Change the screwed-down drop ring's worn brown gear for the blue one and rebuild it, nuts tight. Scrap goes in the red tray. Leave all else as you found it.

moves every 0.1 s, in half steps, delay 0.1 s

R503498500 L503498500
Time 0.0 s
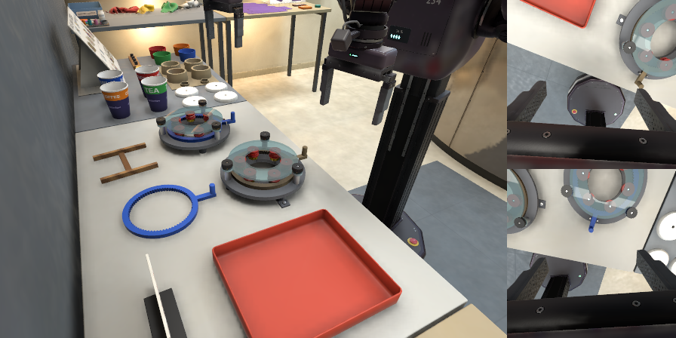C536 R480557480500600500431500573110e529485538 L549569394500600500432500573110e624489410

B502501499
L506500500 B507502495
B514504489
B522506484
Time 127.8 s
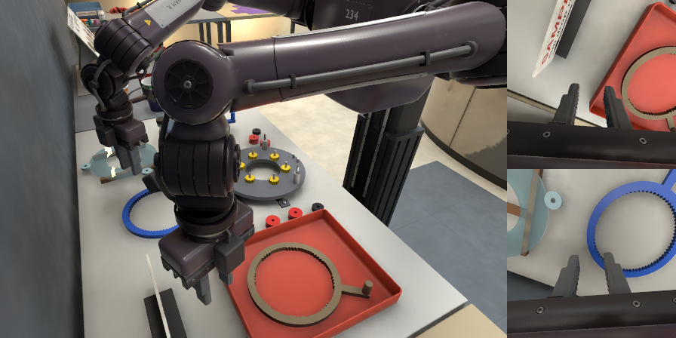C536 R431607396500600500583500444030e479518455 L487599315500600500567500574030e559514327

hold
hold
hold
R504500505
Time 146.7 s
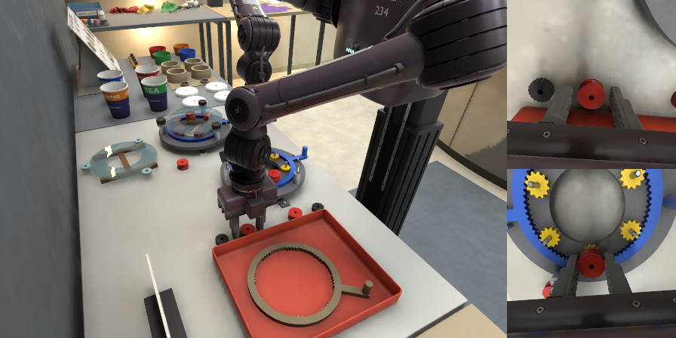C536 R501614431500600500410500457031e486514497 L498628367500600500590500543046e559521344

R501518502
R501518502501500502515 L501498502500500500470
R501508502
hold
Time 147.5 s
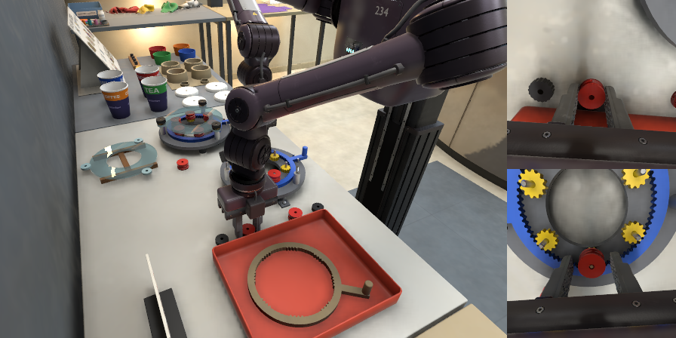C536 R501618431500600501410500457046e486516495 L498628367500600500590500543031e559521344

hold
R501480502 L501486502
R501448502 L501462502
R501432502e510462515 L503438503
R503438503e510464512 L505420509
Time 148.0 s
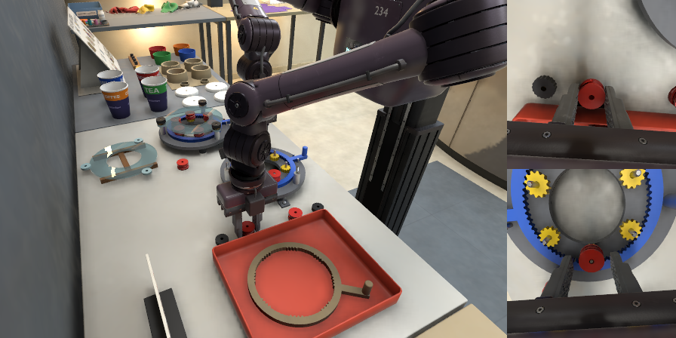C536 R501612431500600501410500457046e486513497 L498624367500600500590500543031e560519344

R510456521 L504418523
R520476551 L502430543
R523490574 L503452566
R527496582 L501476582
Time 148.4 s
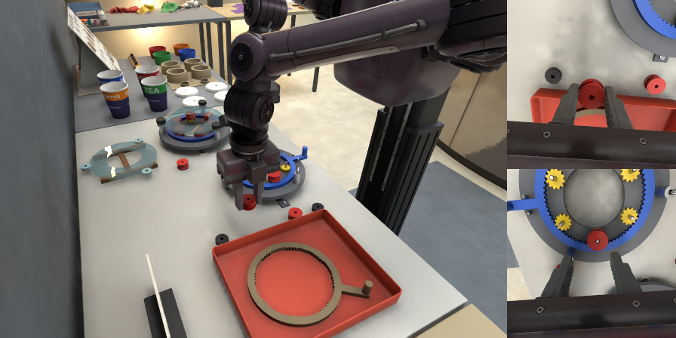C536 R503603436500600501410500457046e488508504 L498608372500600500590500543031e563512345

R527508579 L503494591e463496534
R526526572 L505500590e461496538
R522548554 L502506587
R514566532e490534513 L503518584
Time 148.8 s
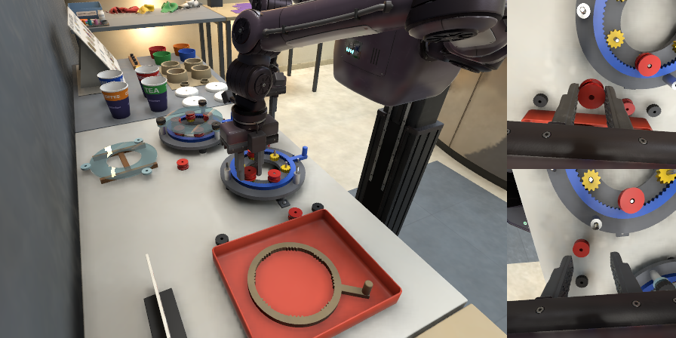C536 R509605453500600500410500457046e489510519 L499605391500600500590500543031e556510351

R507566515e489530493 L504526564
R504550505500500500500 L504530533
R503530500 L503524510
L504510502
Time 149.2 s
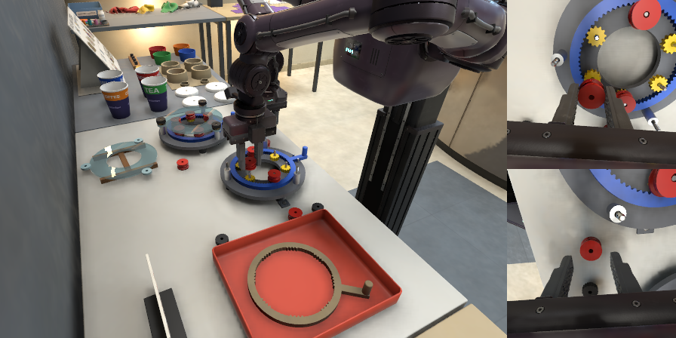C536 R510619458500600500410500457046e487517519 L499610405500600500590500543031e549513358

hold
hold
hold
hold
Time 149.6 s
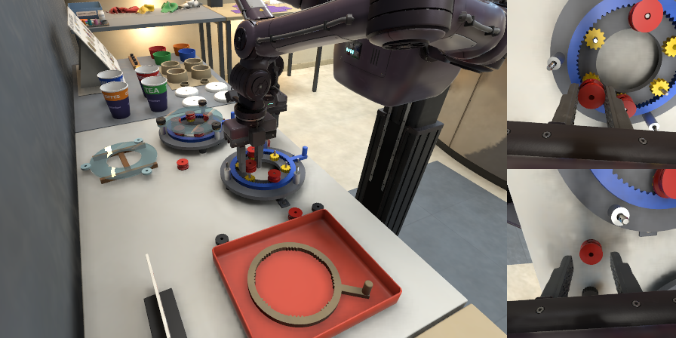C536 R510620458500600500410500457046e487518519 L499611406500600500590500543031e549514358

hold
R503498497 L503500497
hold
L503498497
hold
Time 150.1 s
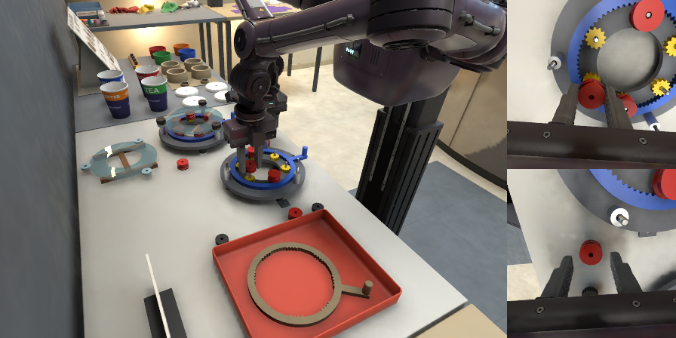C536 R510620458500600500410500457046e487518519 L499612405500600500590500543031e549514358

hold
R503518500 L503504500
R503534500 L503510500
R503534500 L502512499
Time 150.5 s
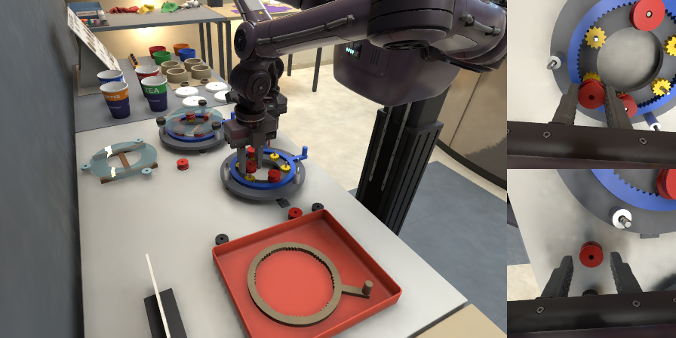C536 R511623458500600500410500457046e486519518 L499612405500600500590500543031e549514357

R503528500 L502512499
R503516500 L503508500
hold
hold
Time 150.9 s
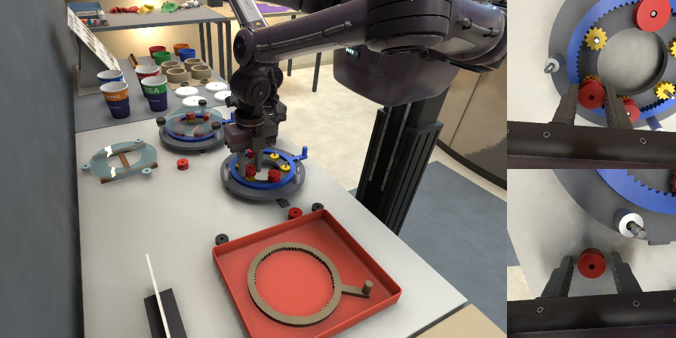C536 R511628458500600500410500457046e485523516 L499615405500600500590500543031e548516357

hold
L503510500
R502498499500500500470 L503522500500500500515
L502516499
hold
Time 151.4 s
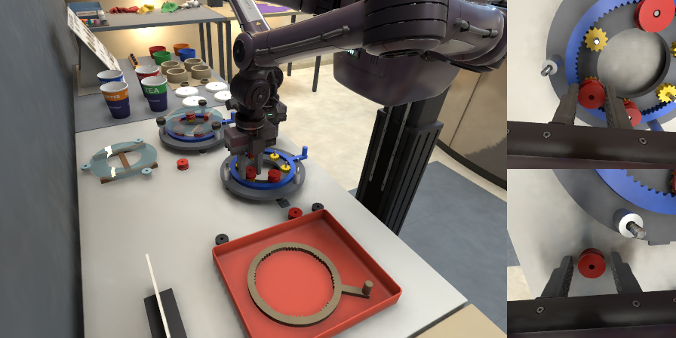C536 R511628458500600500410500457046e485523517 L499617405500600500590500543031e548517358

hold
hold
hold
R503494500 L503494500
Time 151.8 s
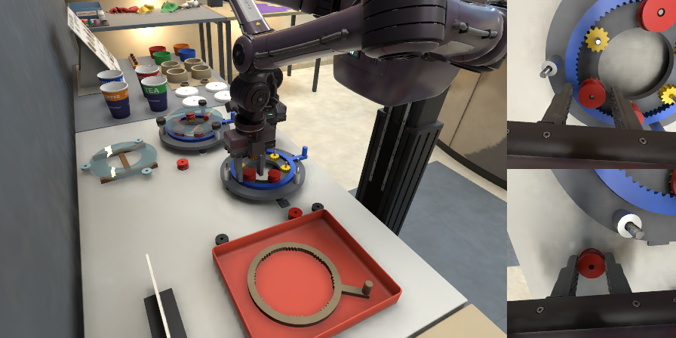C536 R510628458500600500410500457031e485523517 L499618405500600500590500543046e548518358

R503474500 L503466500
R503450500 L507440496
R503430497e512458514 L531454474e532470473
R505418488e514450507 L557484450e548482454
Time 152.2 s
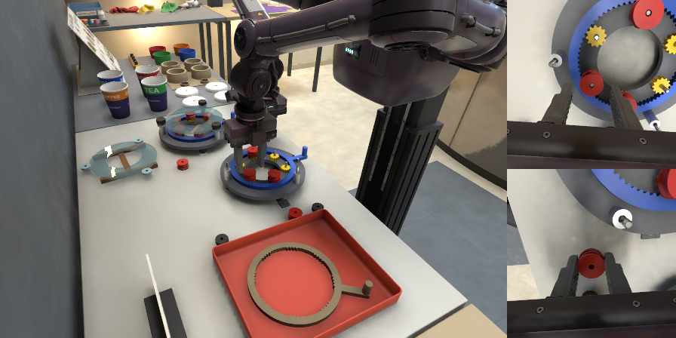C536 R510620458500600500410500457031e486520518 L500610404500600500590500543046e549514357

R510424465e507456484 L566498439
R513440444e501464455 L565500437
R516466426 L565502437
R517490415 L563506442
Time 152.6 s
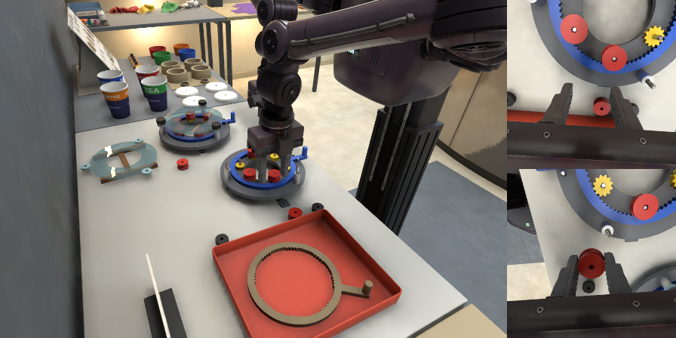C536 R512605449500600500410500457031e488510515 L514609391500600500590500543046e562511345

R519508414 L555526451
R518522425 L545546460
R511528451 L526548478
R505528481e500512472 L509536495
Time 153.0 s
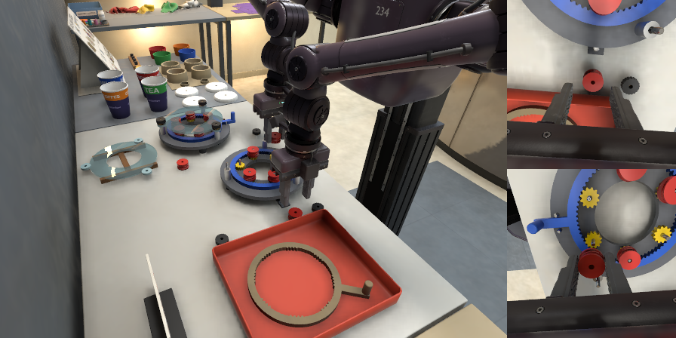C536 R516608431500600501410501457031e488510494 L525616380500600501590500543046e575515336

R502518499 L503518503
hold
hold
hold
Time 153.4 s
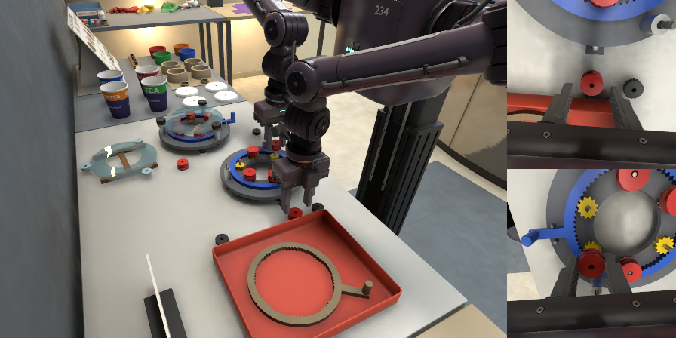C536 R516611430500600500410500457031e488512490 L525620380500600500590500543046e574518336

hold
hold
R500500503 L501498504
L500498506
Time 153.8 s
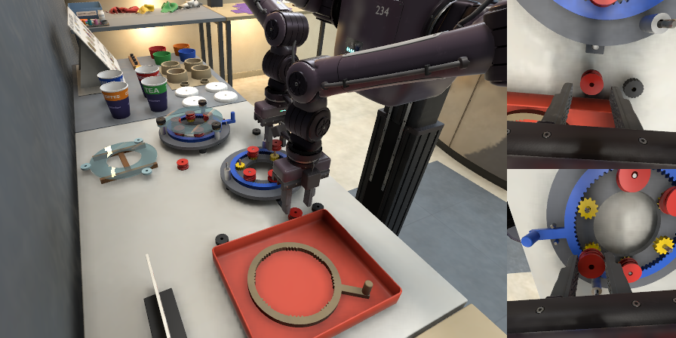C536 R516611430500600500410500457031e488512490 L525620380500600500590500543046e574518336

hold
hold
hold
R501504502 L501516502
R500510503 L501534502
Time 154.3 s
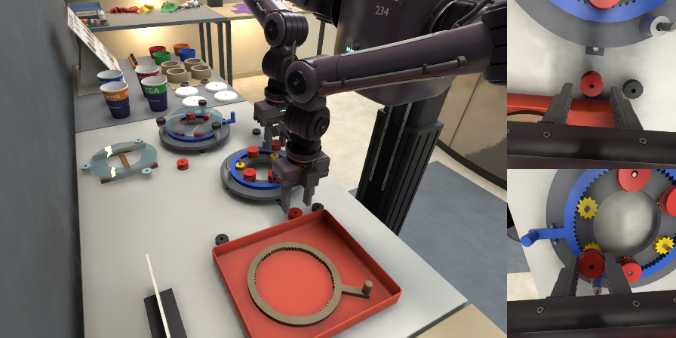C536 R516612430500600500410500457031e488512491 L525620380500600500590500543046e574518336

R500512503 L501536502
R501512502 L501528502
L501514502498502501500
R503502503498500501500
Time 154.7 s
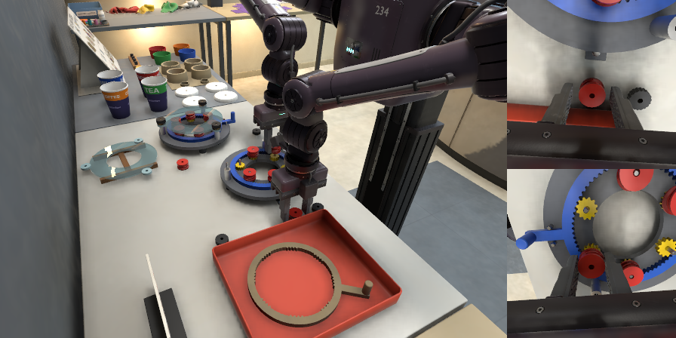C536 R516614430500600500410500457031e487514490 L525627380500600500590500543046e572522336

hold
hold
R500512503
R500522503500500500515 L501498502500500500470
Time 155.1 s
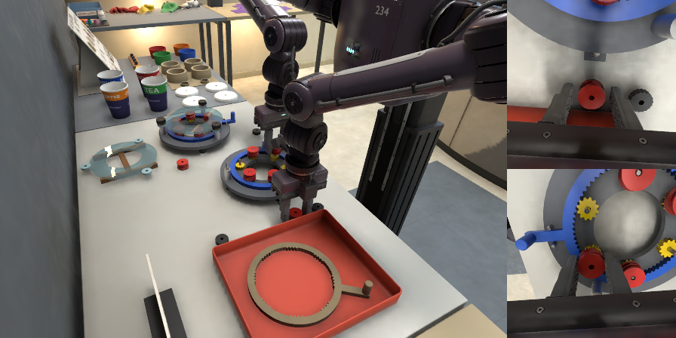C536 R516614430500600500410500457031e487514490 L525628380500600500591500542046e572522336

R501516502
hold
hold
hold
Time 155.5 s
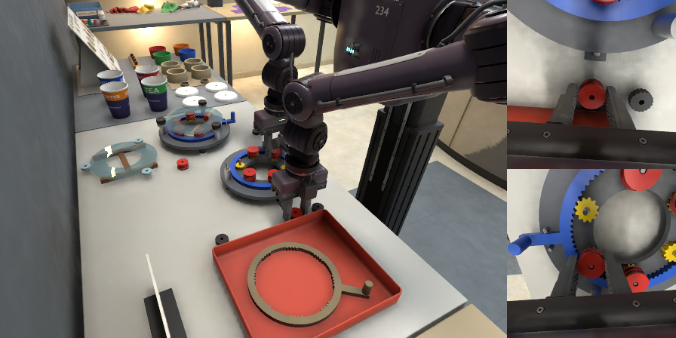C536 R516618430500600500410500457031e487516489 L525628380500600500591500542031e572522336

hold
R501492502 L501494502
R501464502 L501474502e503482503
R494440502 L501450504e508468504
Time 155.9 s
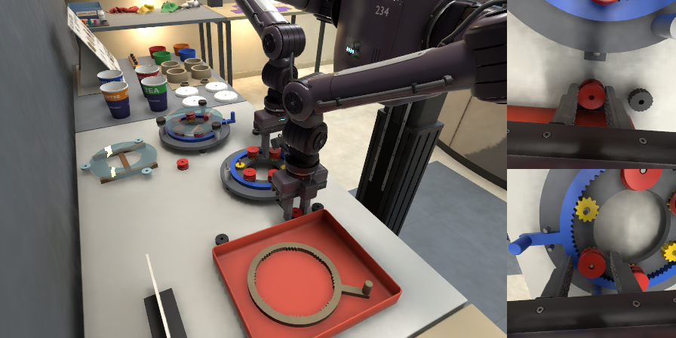C536 R516617430500600500410500457046e487516489 L525627380500600500591500542031e572522336

R459456504 L502422512
R420484502e499488530 L501406523
R400498503e498496525 L497422549
R398500503e498500520 L493448579
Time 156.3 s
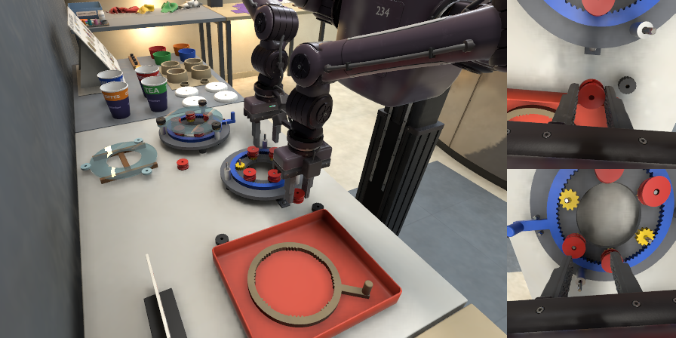C536 R507609430500600500410500457046e487511495 L525612382499600500591501543031e575513337

R400500503e499502511 L493474600
R402498501e498504504 L494494607
R402498501e499504496 L495510606
R402500501e500504487 L496522595
